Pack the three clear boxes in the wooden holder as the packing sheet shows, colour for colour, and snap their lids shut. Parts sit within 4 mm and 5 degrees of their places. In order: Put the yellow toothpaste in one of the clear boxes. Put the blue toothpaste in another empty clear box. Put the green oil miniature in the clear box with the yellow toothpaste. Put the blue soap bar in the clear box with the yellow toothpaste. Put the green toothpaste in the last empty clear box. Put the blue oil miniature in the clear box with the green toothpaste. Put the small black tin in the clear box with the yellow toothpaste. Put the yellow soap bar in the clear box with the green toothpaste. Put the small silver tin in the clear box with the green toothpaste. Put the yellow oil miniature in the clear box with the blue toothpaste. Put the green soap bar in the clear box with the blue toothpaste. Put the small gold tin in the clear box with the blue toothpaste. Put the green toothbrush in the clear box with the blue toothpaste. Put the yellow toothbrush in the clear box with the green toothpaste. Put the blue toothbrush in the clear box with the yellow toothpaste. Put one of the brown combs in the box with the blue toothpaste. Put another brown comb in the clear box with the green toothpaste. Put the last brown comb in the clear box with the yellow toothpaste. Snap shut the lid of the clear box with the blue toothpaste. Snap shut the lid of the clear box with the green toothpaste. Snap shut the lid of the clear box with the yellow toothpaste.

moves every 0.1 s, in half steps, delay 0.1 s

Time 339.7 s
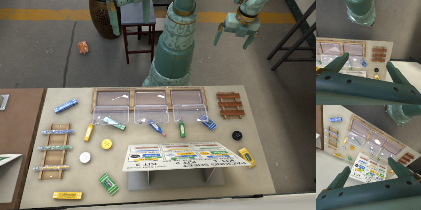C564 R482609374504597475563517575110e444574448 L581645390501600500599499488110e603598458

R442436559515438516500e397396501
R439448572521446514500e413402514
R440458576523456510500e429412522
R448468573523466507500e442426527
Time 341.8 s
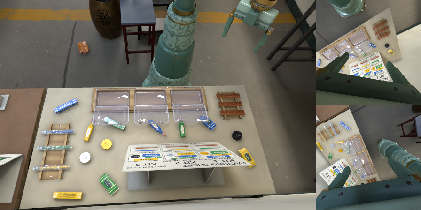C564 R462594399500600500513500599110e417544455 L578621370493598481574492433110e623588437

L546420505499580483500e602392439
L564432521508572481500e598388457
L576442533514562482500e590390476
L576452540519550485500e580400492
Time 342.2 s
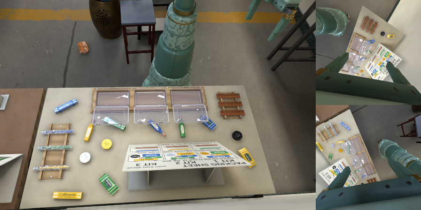C564 R462594399500600500513500599110e417544455 L588602371495599485516486402110e648560423

L571460544520538490500e566414505
L560470539518528494500e551430511
L544478532515518496500e534452512
L525486519509510498500e519474508
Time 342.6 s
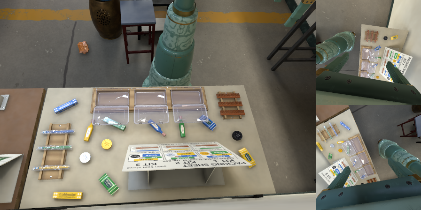C564 R462593399500600500513500599110e417544455 L602595379500600497490497401110e660546424

L509494508
hold
hold
hold
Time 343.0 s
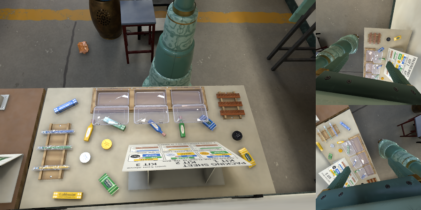C564 R462594399500600500513500599110e417544455 L604594381500600500487500401110e661544425

hold
B502498502
B504494504
B507489507
B510485511
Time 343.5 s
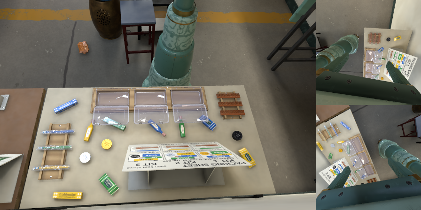C564 R462593398500600500512500599110e416544454 L604594381500600500488500401110e660544425

B513481514
L497500500 B516476517
B519472520
B522469522
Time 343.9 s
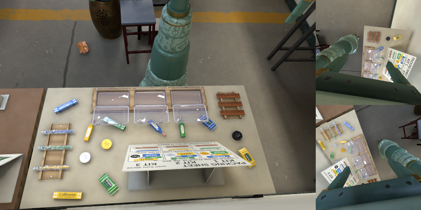C564 R456593389500600500507500600110e407544441 L599594378500600500492500400110e651544425

B524467524
B526464526
B528461528
B529459530
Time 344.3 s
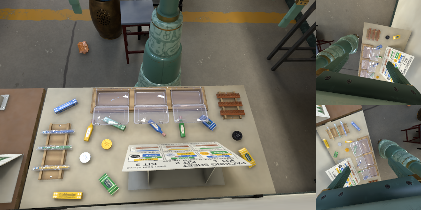C564 R449593376500600500501500600110e398544427 L592594374500600500499500400110e643544425

B530458531
B531456531
B531456531
B531456532
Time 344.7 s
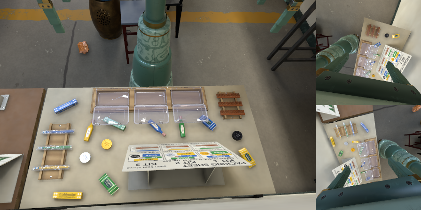C564 R440594356500600500492500600110e384544403 L582594368500600500508500400110e629544423

B530457531
B530458530
B529459530
B528461529
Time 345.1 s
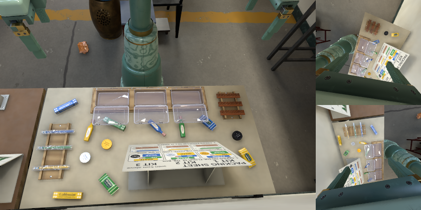C564 R432594333500600500482500598110e371544371 L572594360500600500518500402110e611544419

B526463526
B524466525
B522469523
B519472520
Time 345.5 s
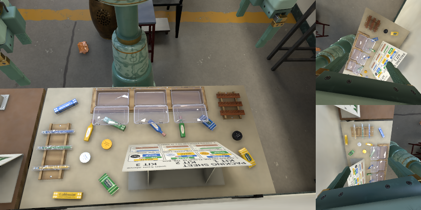C564 R428594318500600500475500597110e365544354 L566594354500600500525500403110e602544416

B517475517
B514480514
B511484512
B508488509
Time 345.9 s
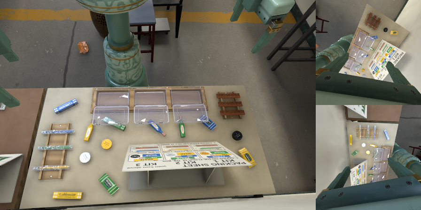C564 R425594305500600500470500595110e361544338 L562594349500600500530500405110e595544413

B505493505
R501498504
hold
hold
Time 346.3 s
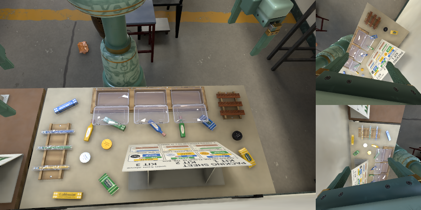C564 R425594302500600500468500595110e360544333 L561594347500600500532500405110e592544412

hold
hold
hold
R500502500 L500502500
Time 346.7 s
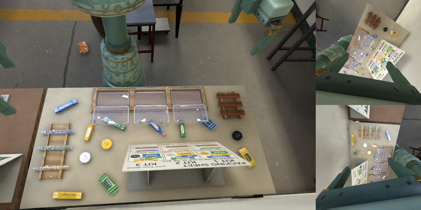C564 R425594302500600500468500595110e360544333 L561594348500600500532500405110e592544412

R501506502e499504498 L501506502e500504500
R500512503e499508498 L500512503e502508499
R498518501e499514498 L498518501e503514500
R500524500e499520498 L500524500e502520499
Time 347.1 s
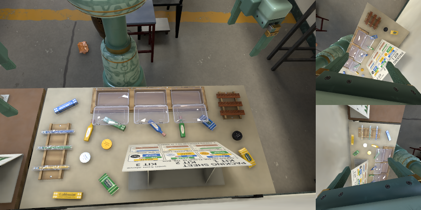C564 R425596302500600500468500595110e360546333 L561596348500600500532500405110e593546412

R500532500e499528498 L500532500e503528500
R498538501e499534498 L500538500e502534499
R498544501e499538498 L500544500e502538499
R500548500e500542500 L500550503e500542500
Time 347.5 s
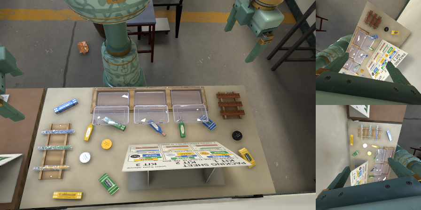C564 R425603302500600500468500595110e360553333 L561603347500600500532500405110e593553412

R500552500e500542500 L500552503e501542502
R501548502e500542500 L500548500e500542500
R498542501e500540500 L500542500e502540499
R498542501e500540500 L498542501e502540499
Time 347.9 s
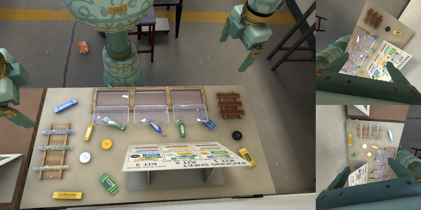C564 R425614302500600500468500595110e360562333 L561614348500600500532500405110e593562412

R498542501e499540498 L498542501e502540499
R500542500e499542498 L500542500e502542499
R501546502e502544499 L500546500e500544500
R501540502e500540500 L500540500e500540500
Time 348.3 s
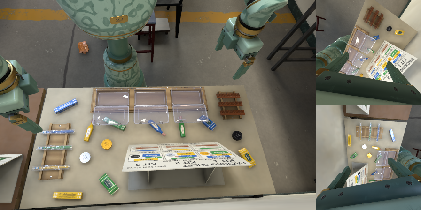C564 R425623302500600500468500595110e360571333 L561624348500600500532500405110e593571412

R500536500e499536498 L500536500e502536499
R498540501e499538498 L501538502e502538499
R498542501e499542498 L500542503e502542499
R500544500e500542497 L498544501e502542499
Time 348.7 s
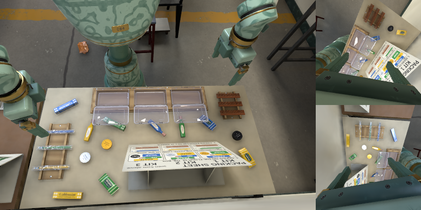C564 R425632302500600500468500595110e359580333 L561632348500600500532500405110e594580412

R500546500e500544497 L500546500e502544499
R500548500e500546497 L500548500e502546499
R500546500e500546497 L500548500e502546499
R501544502e500544497 L501544502e502544499
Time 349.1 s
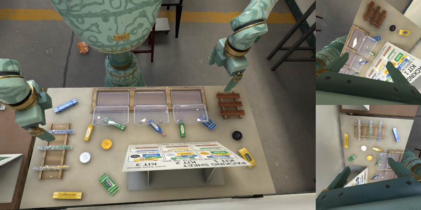C564 R425642302500600500468500595110e359589332 L561643348500600500532500405110e594589411

R500544503e499544498 L501542502e502544499
R498542501e499542498 L498542501e502542499
R500540500e500540497 L498540501e502540499
R500540500e500538497 L500538500e503538498
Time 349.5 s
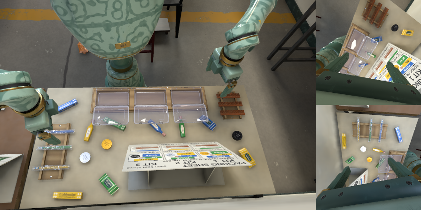C564 R425652302500600500468500595110e359598332 L561652348500600500532500405110e594598411

R500542500e500540497 L500542500e503540498
R500542500e500542497 L500542500e503542498
R500542500e499542496 L500542500e503542498
R498544501e499542496 L500544500e503542498
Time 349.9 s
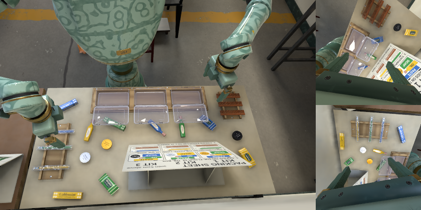C564 R425660302500600500468500595110e359605331 L561660348500600500532500405110e595605411

R500544503e499544496 L498544501e503544498
R501544502e499544496 L498544501e503544498
R500542500e499544496 L501544502e503544498
R500542500e499544496 L501544502e503544498
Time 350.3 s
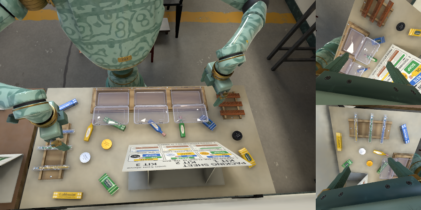C564 R425670302500600500468500595110e358616330 L561671348500600500532500405110e596617411

R500546500e499544496 L500544500e503544498
R500544500e499542496 L500544500e505542496
R498542501e498542494 L498542501e505542496
R498542501e498542494 L498542501e505544496
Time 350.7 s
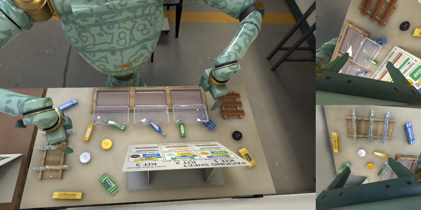C564 R425680302500600500468500595110e358626329 L561680348500600500532500405110e597626410

R498544501e498544494 L500544500e505544496
R500542500e498542494 L500542500e505542496
R500536500e500540493 L501536502e505538496
R501530502e500534493 L501528502e505534496
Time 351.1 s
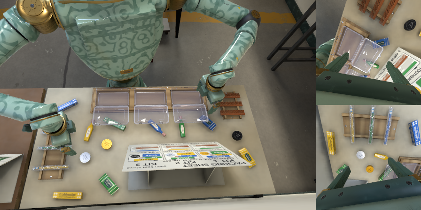C564 R425689302500600500468500595110e358635328 L561689347500600500532500405110e598635409

R500522503e499526496 L498522501e505526496
R498516501e498516497 L498516501e503516500
Re499508498 L498510501
hold
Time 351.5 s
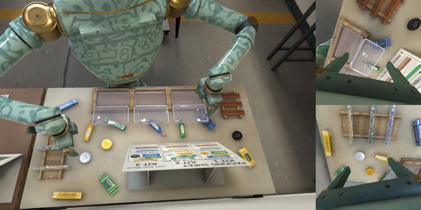C564 R425693302500600500468500595110e357638327 L561693348500600500532500405110e599639409

hold
L501500502
hold
L500500500
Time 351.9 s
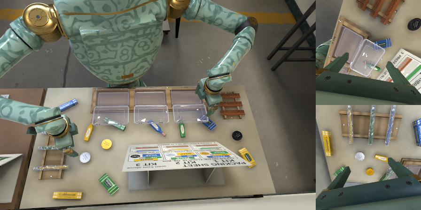C564 R425693302500600500468500595110e357638327 L561694348500600500532500405110e599639409

R503500498500508500500
R511494489500536503500
R519490478500560507460
R514492469499572508460
